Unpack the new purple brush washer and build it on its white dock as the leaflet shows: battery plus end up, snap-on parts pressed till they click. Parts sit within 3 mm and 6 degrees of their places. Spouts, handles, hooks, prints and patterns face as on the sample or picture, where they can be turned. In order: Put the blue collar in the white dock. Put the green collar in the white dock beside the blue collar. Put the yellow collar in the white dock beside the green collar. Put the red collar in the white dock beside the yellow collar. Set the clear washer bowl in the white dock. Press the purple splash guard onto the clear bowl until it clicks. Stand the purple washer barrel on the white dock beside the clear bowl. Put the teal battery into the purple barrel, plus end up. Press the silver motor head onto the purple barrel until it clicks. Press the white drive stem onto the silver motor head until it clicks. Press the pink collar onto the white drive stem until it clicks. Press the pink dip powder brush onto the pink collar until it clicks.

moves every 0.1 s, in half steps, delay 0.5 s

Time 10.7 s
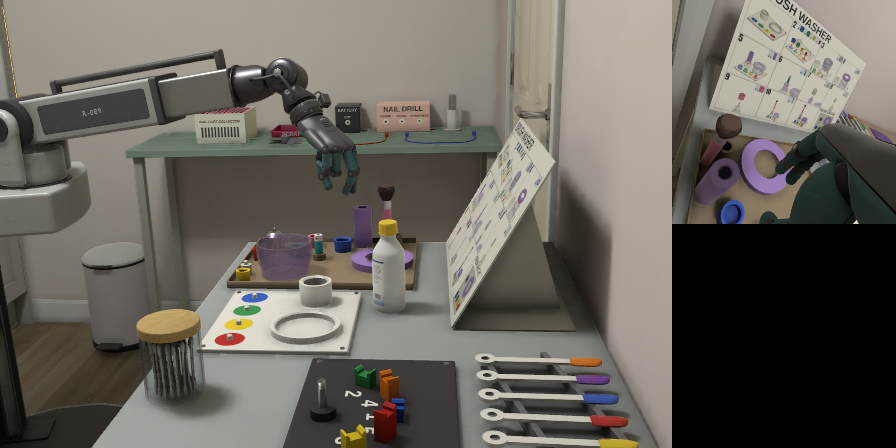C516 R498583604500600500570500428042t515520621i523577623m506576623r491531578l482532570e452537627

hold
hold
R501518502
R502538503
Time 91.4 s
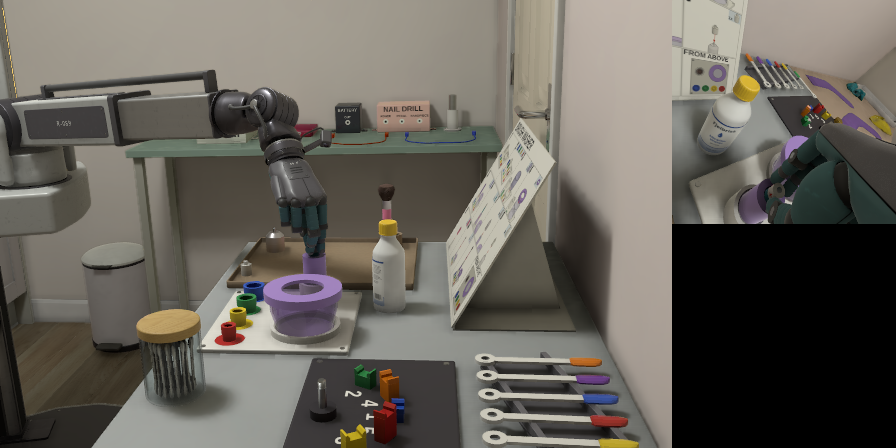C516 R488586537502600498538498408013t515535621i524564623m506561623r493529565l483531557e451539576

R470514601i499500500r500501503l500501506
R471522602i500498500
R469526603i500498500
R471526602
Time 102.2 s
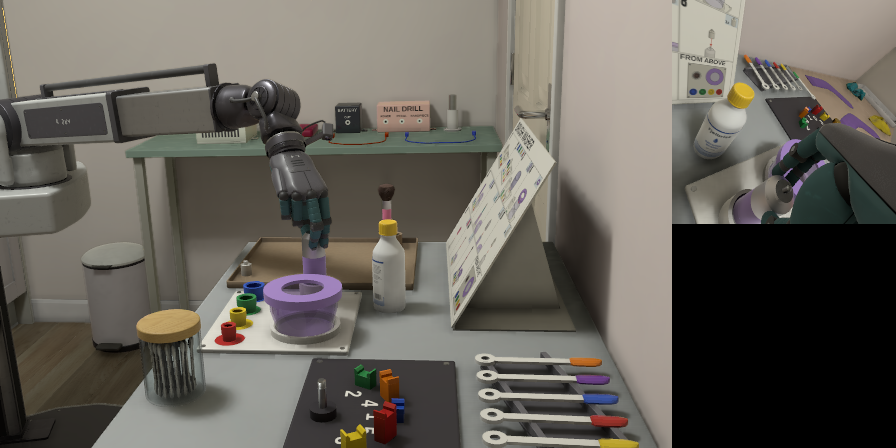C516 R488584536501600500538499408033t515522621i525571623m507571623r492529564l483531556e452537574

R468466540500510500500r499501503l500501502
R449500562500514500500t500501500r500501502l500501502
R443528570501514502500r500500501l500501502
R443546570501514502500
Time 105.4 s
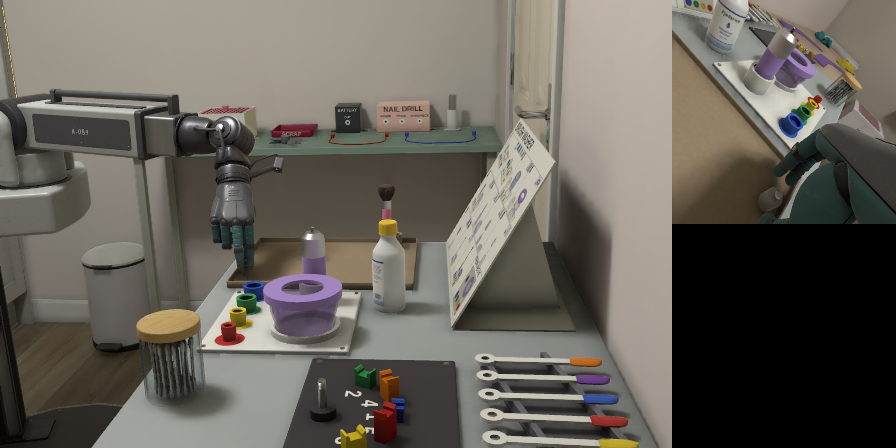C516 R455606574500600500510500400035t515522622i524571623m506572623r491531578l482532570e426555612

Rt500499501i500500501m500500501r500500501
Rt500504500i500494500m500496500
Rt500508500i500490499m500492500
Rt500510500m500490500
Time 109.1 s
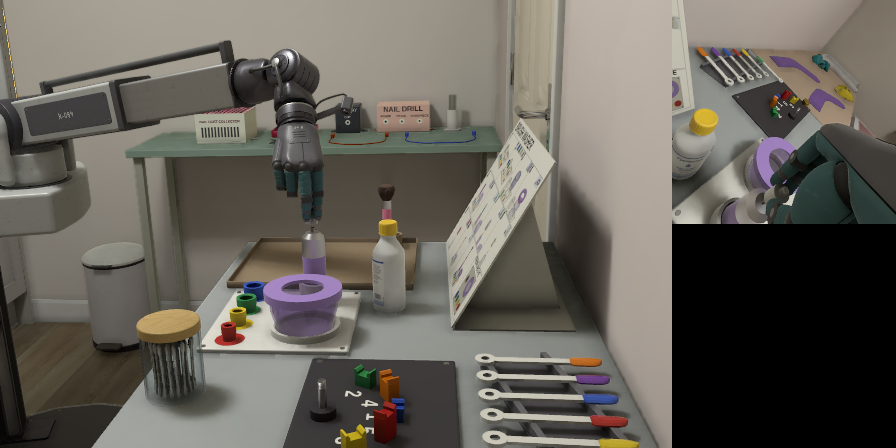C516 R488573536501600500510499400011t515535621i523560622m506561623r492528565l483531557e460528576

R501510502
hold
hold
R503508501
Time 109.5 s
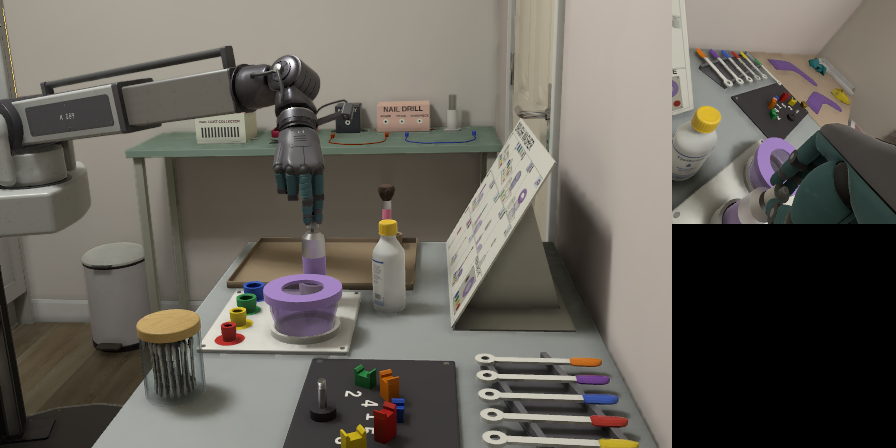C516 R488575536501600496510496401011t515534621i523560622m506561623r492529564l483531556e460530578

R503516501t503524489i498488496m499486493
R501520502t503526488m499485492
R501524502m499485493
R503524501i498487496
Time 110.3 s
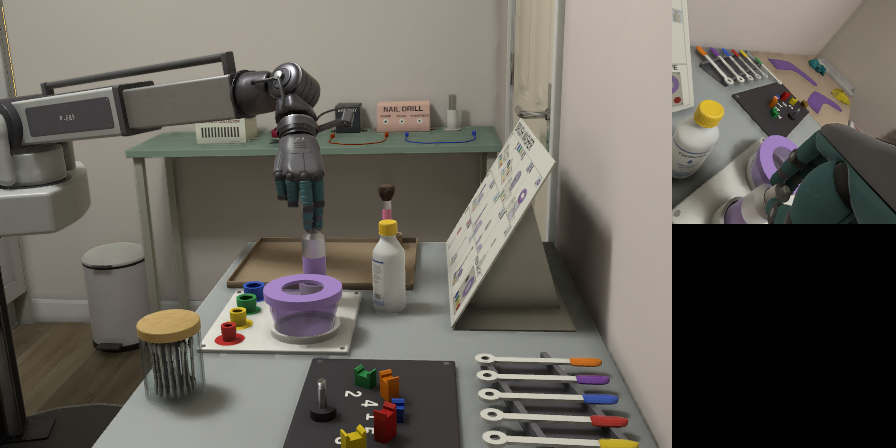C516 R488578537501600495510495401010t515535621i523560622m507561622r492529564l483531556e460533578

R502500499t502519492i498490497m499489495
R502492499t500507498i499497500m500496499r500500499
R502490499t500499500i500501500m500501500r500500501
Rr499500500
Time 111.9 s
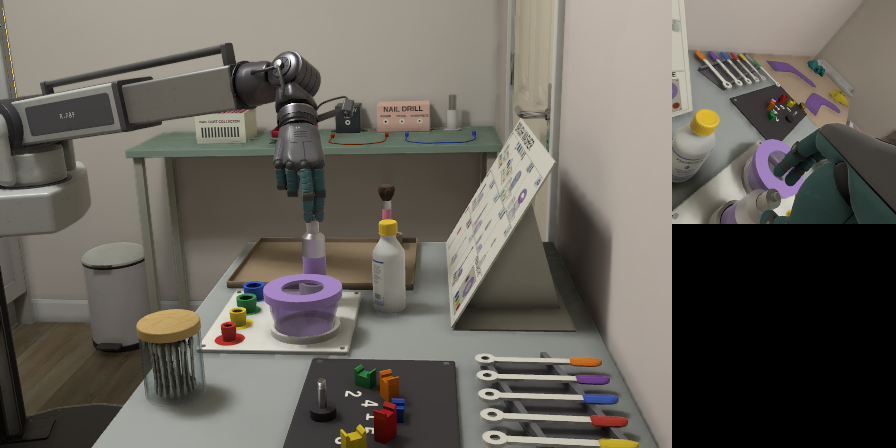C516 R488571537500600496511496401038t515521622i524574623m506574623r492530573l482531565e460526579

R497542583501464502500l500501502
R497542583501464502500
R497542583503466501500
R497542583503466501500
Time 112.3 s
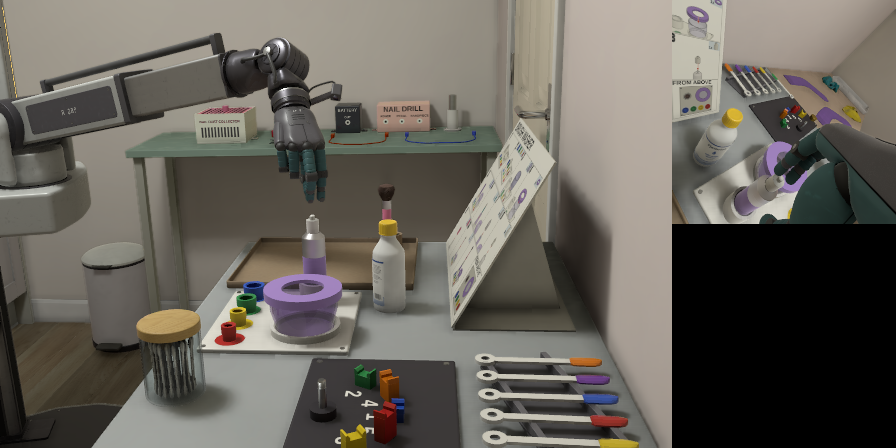C516 R488570551501600496531496405040t515520622i524575623m506575623r492531577l482531569e453526590

R497540583503466501500
R496540581503466501500
R497542583503464501500
R498540582503464501500
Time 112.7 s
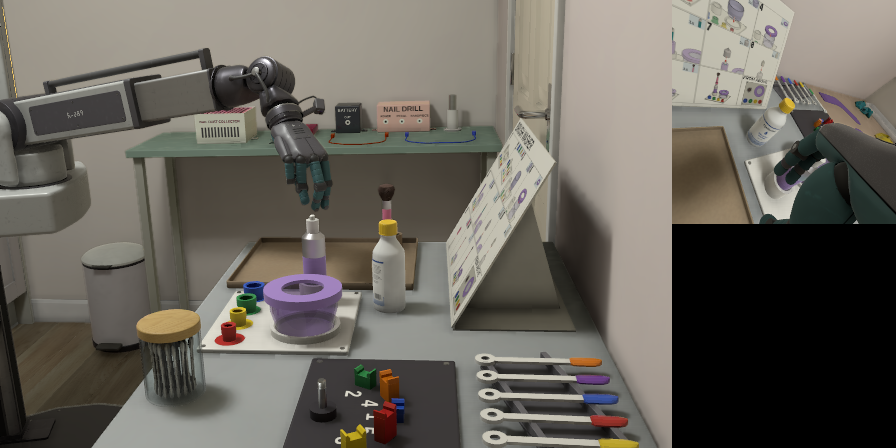C516 R487579569501600497554497416040t515520622i524575623m506575623r492532578l482532570e445533602

R498542582503464501500
R497540580503466501500
R496540579503468501500
R497536573503470501500
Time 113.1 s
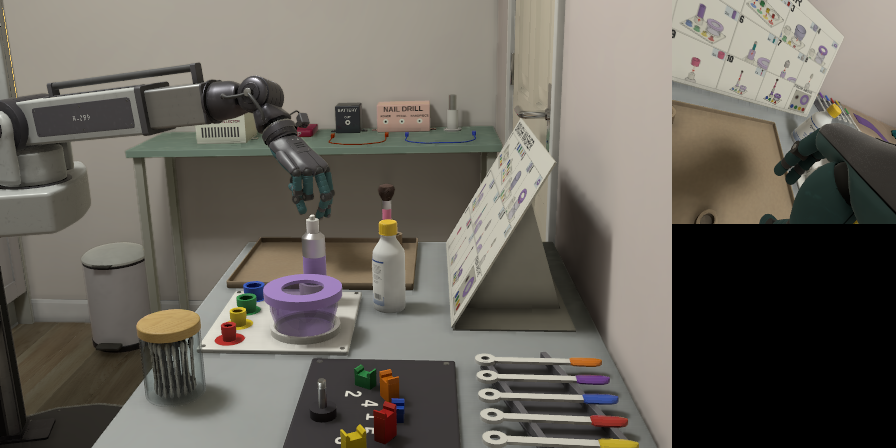C516 R485587587501600498574498433040t515520622i524575623m506575623r492532578l482532570e439541612

R500528555503476501500
R501518535503484501500
R501508516501492502500
hold
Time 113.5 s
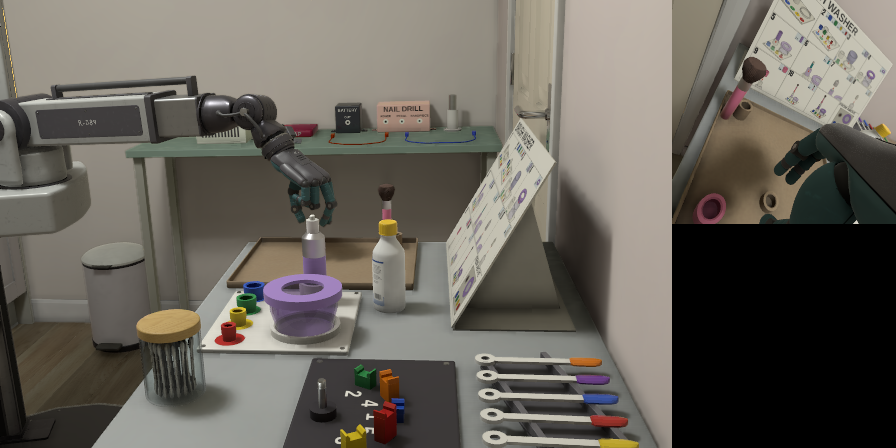C516 R485596604501600499589499454040t515520622i524575623m506575623r492532578l482532570e434548622

hold
hold
R500514500
R500526500
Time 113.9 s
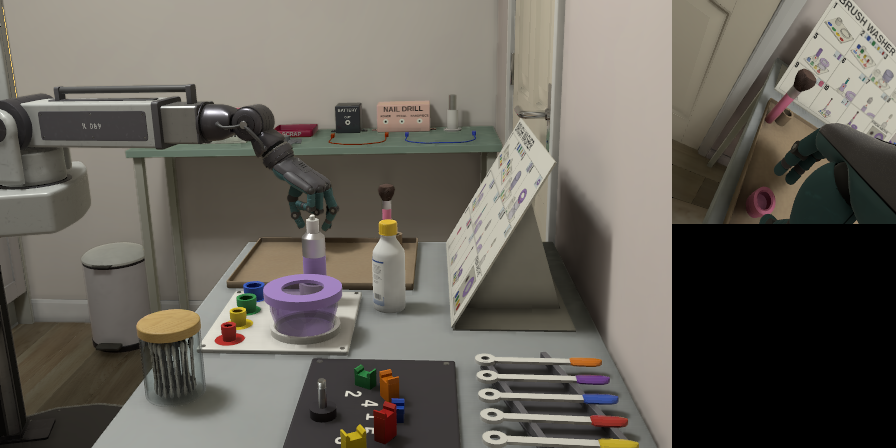C516 R484600613500600500594500466040t515520622i524575623m506575623r492532578l482532570e433551626

R502532499
R502526499
R500516500
hold
hold
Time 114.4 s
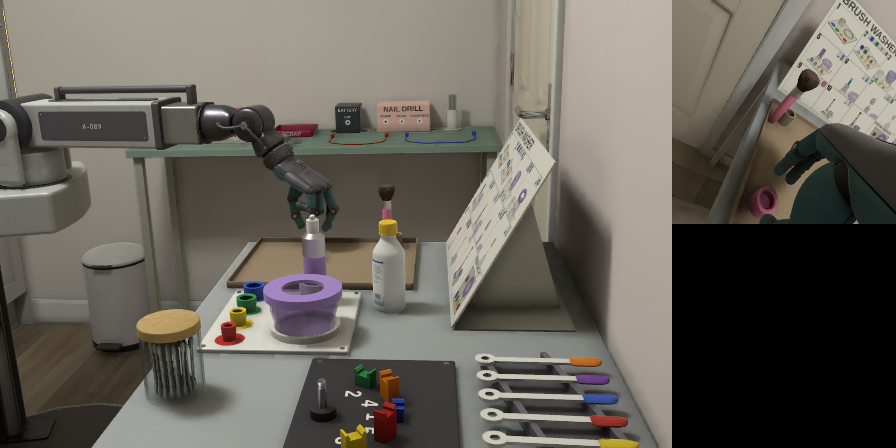C516 R484602613500600500594500466040t515520622i524575623m506575623r492532578l482532570e433553626

R503500501
Rt500502500i500499500m500499500
Rt500506500i500495500m500495500
Rt500509500i500492500m500492500
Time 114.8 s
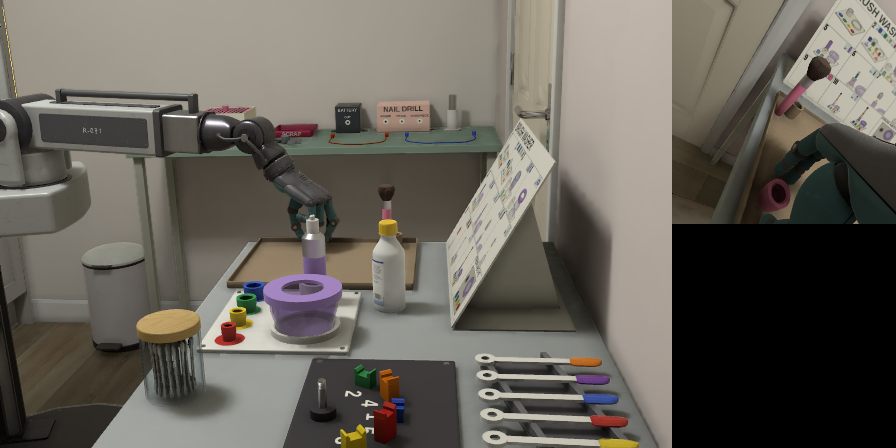C516 R484607613500600500594500466040t515520622i524575623m506575623r492532578l482532570e433556625

Rt500511500i500490500m500490500
Rt500511500i500489499m500489500
Rt501505498i499497499m500498499r500499499
Rt502514494i498495498m499495497r500499496l501500497
Rt503524489i498491497m499491495l502499496
Ri498488497m499489495r500499496
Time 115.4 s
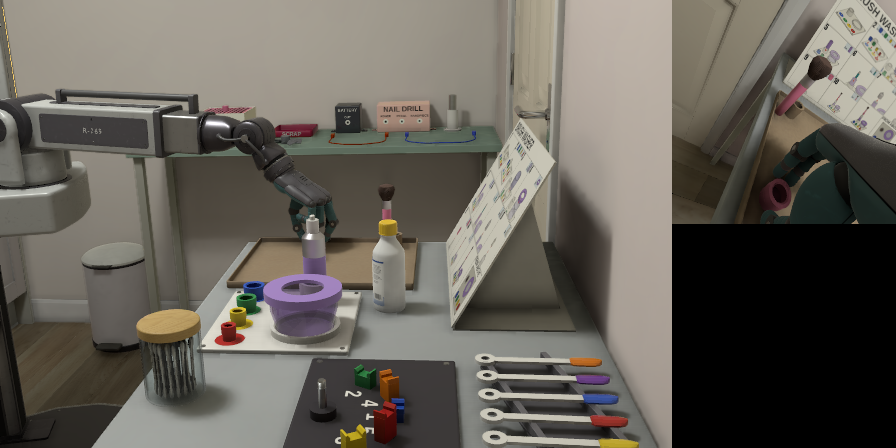C516 R484607613500600500594500466027t515527622i524569623m506569623r492532578l482532570e433556626

R502496499i498486496m500488495r500499496l502499496
R501490497i498486497r500499496l501499496
R502478484r500499496l501499496
R503466467r500499496l501499496
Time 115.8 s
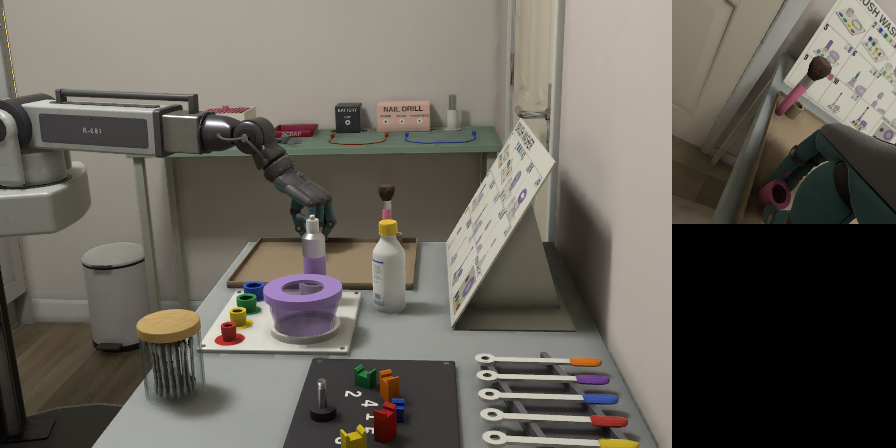C516 R484607613500600500594500466021t515530621i524566623m506566622r492531576l482532569e433556626

R504454440r500499496l501500497
R505448420r500499496
R505448409r500499496l500501498
R505450404
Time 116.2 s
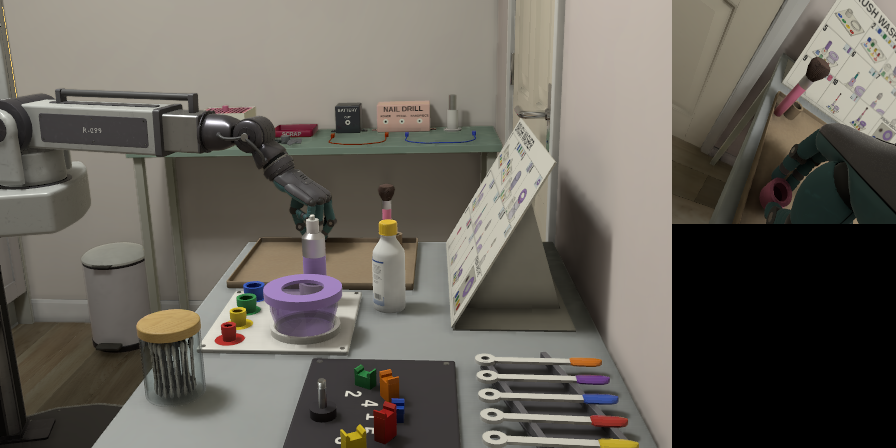C516 R484605613500600500594500466020t515531621i524566623m506566622r492530572l483530563e433554624

R507450405r500500496l500501498
R507450405
R506450406
R506450406
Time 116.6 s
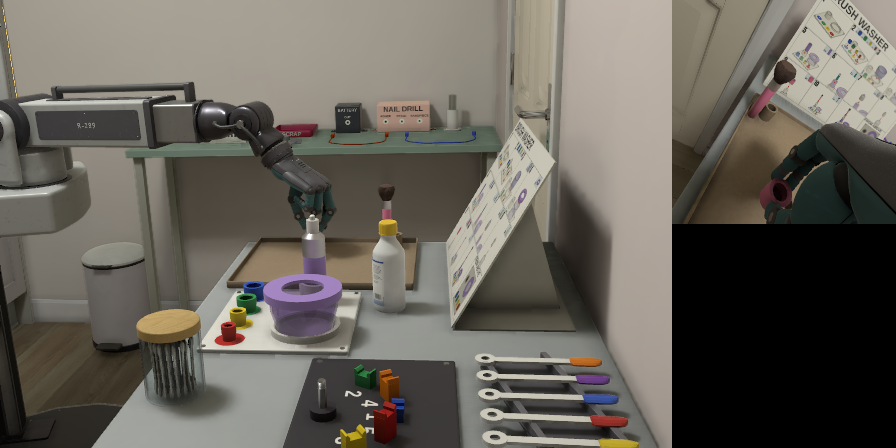C516 R485595599500600501594500466020t515531621i524565623m506565622r492529568l484530559e435545611

R506450406
R505450404
R505452409
R507454407
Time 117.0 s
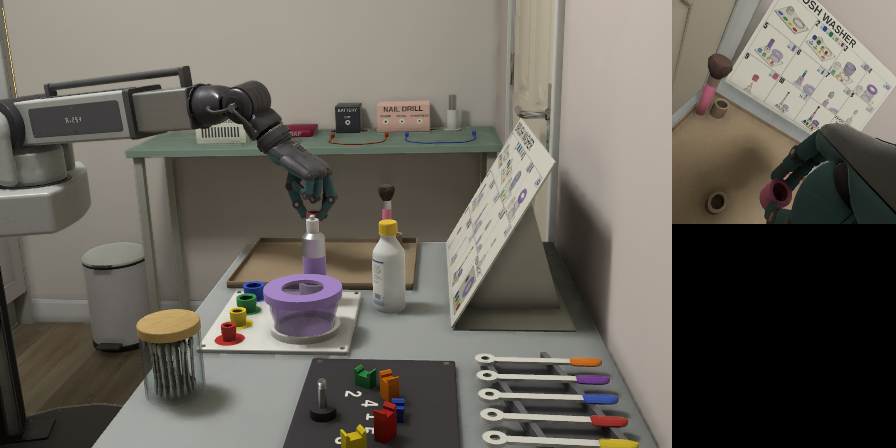C516 R486584578500600501594500466020t515531621i524565623m506565622r492529565l483531557e437536593

R507458407
R505470416
R504492440
R503512465
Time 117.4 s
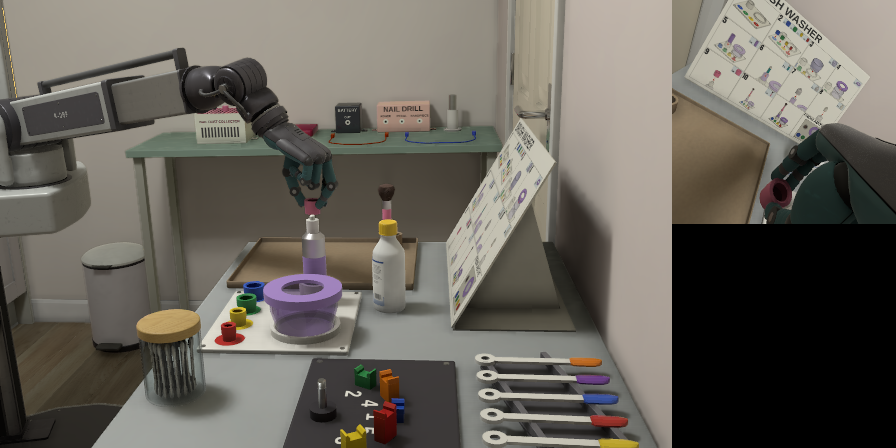C516 R487573558500600501594500466020t515531621i524565623m506565622r492529565l483531557e439527575

R503514486
R501506497
hold
hold
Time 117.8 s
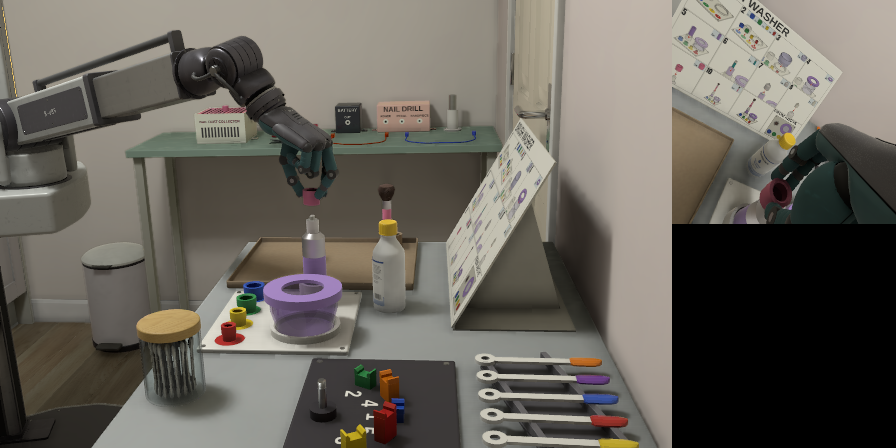C516 R488565539500600501594500466020t515531621i524565623m506565622r492529565l483531557e442521559

hold
hold
R502500503
hold
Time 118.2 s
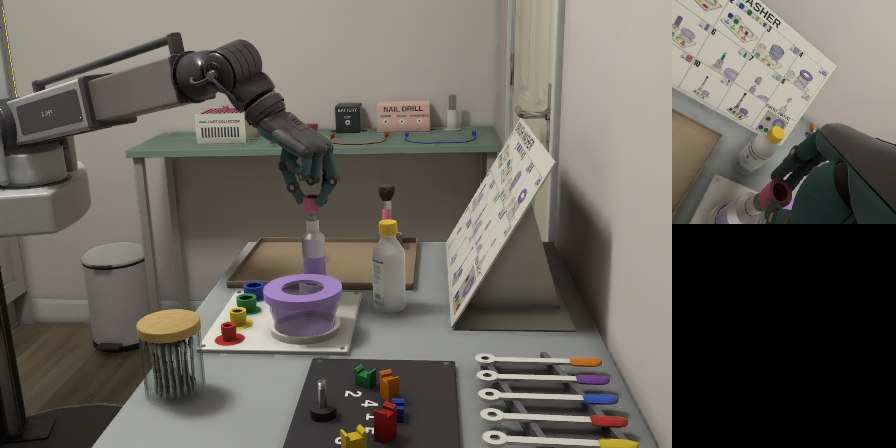C516 R488568536500600501594500466020t515531621i524565623m506565622r492529565l483531557e442523557

R502500503
hold
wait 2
R501502502501500497500
R499506503500500493500
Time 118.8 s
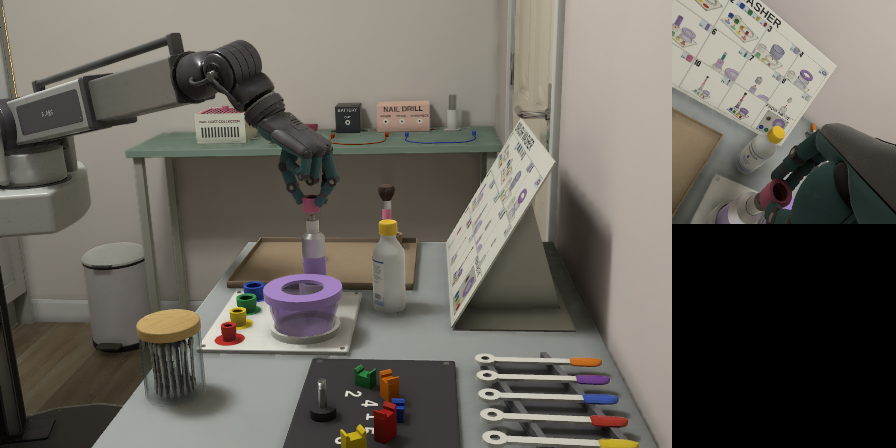C516 R488568536500600500594500466020t515531621i524565623m506565622r492529565l483531557e442523558

R499508503500500493500
R499510503501500494500
R501510502
R501510502
R501508502499500498500
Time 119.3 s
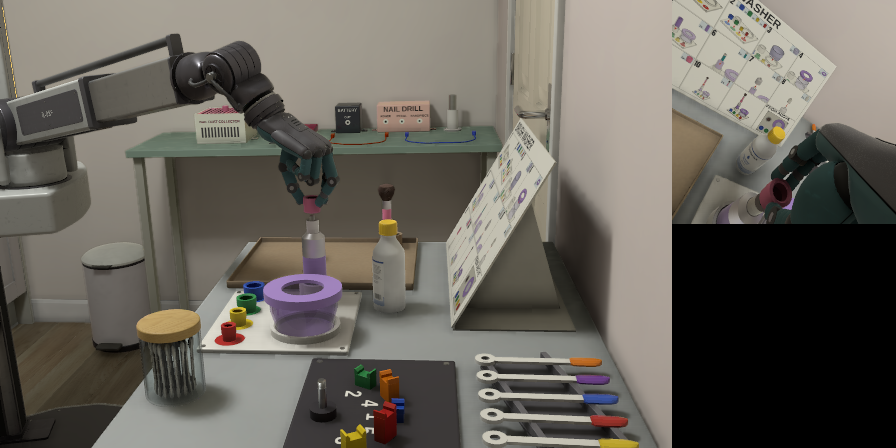C516 R488568536502600501594498466020t515531621i524565623m506565622r492529565l483531557e440524558

R501506502
hold
Rt503521492i497486496r499500498
hold
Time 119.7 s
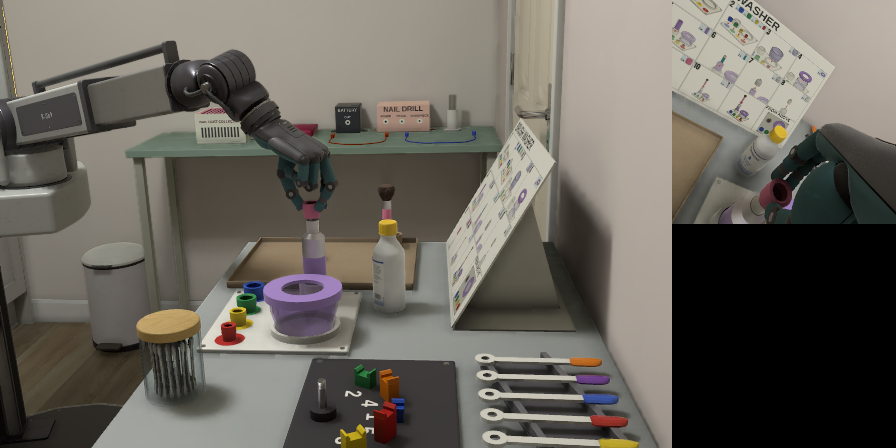C516 R488570536505600501594496466020t515531621i524565623m506565622r492529565l483531557e439526558

R503504501t504527488i497482494m499485493
R503510501t504530486i497481494m499484493
R501516502
R501522502
R503526501
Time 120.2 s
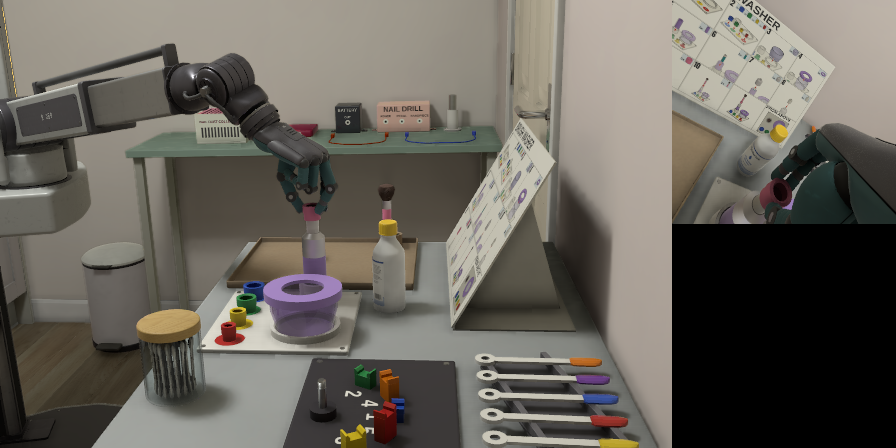C516 R488571536506600501594495466020t515531621i524565623m506565622r492529564l483531557e439527558

R502522499
hold
hold
hold
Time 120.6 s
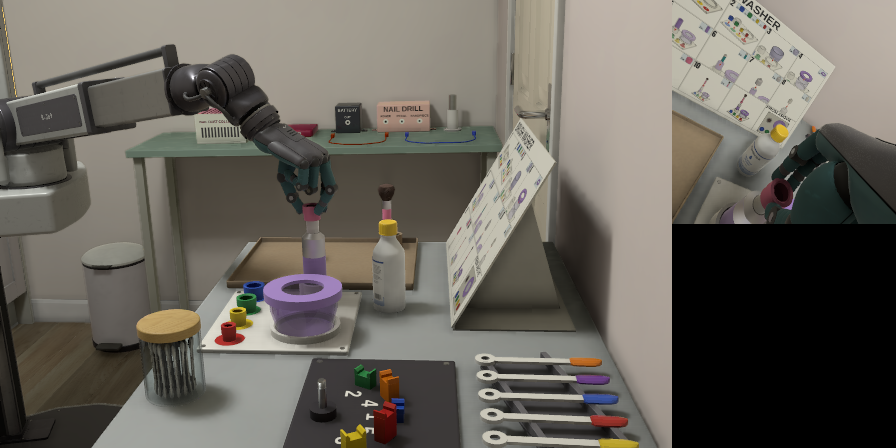C516 R488572537506600501594494466019t515531621i523565623m505565622r492529564l483531556e439528558

R501500502t501518493i499489497m501492497r500500499
R503498501t500503499i500498499m500499499r500500499
R503496501t500499500i500501500m500501500r499500500
R501494502r499500500
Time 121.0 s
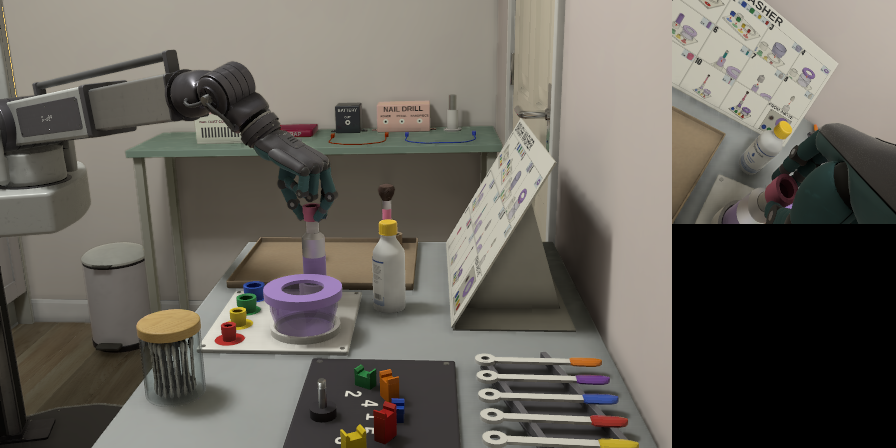C516 R488574536506600501594495466017t516532621i523564623m505563621r492529564l483531556e439530558

R501488502i499501500r500500499
R501482502t500500499m500501500r500500499
R501474502t500497500i500504500m500504500
R503468505t500491500i500509500m500510500r500501504l500500502
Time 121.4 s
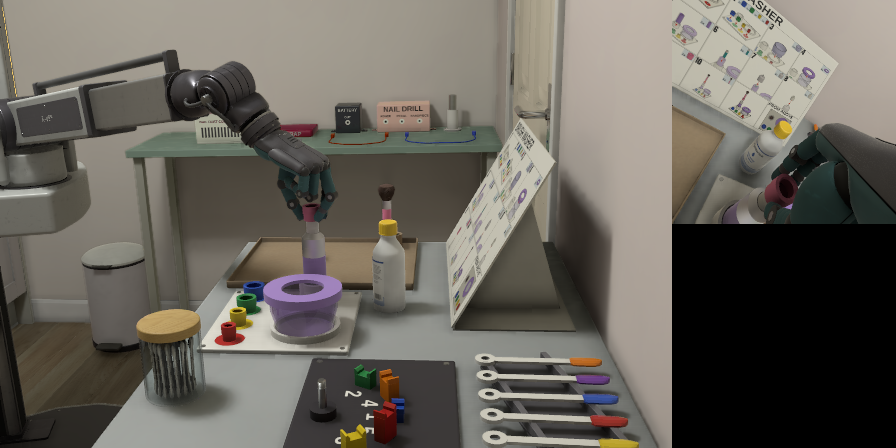C516 R488574536506600501594495466020t515530621i524566622m505565621r492529564l483531556e439530558

R514466529t500488500i500511500m501512500r500501506l500500509
R527472556501500502500t500492501i500507500m501508501l500499508
R536488581i501502500m501503501r499502509l500501506
R543502599499500503500l500501503
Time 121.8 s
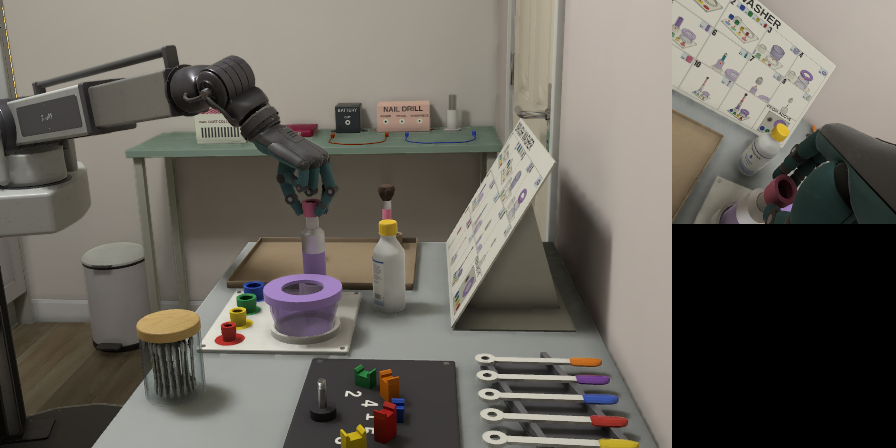C516 R488571536506600501594495466024t515528621i523568623m505567622r492528565l483531557e439527558

R546512604r500501504l500501502
R545514602499500503500r500501502l500501505
R547516605l500501505
R547516605r500500501
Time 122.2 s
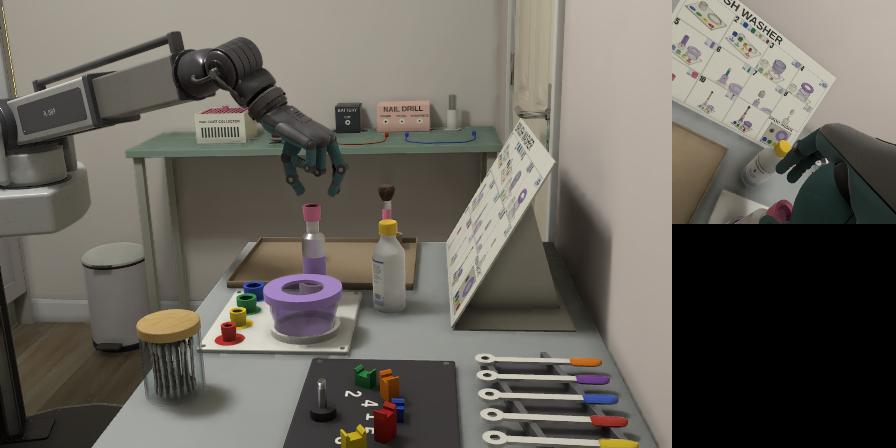C516 R492565547505600501594496466045t515518622i523578623m506577622r492530572l482531564e443522567

R546516604501500502500
R545514602
R545514602501500502500
R545514602
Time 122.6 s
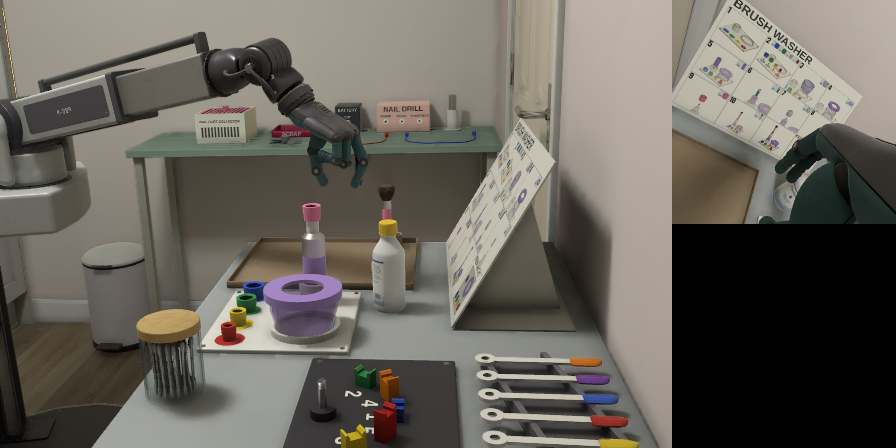C516 R501568569503600500594497466044t515518622i524577623m506577623r491531577l482532569e451524587

R545514599501498502500
R541514593
R531510570501500502500
R522508548
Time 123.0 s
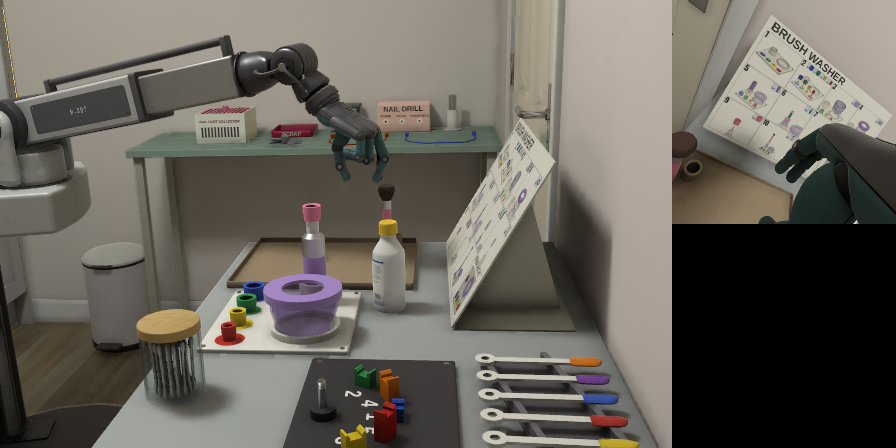C516 R511571591502600501594499465044t515518622i524577623m506577623r491531578l482532570e460526605

R511504524500500500500
hold
hold
R502500499
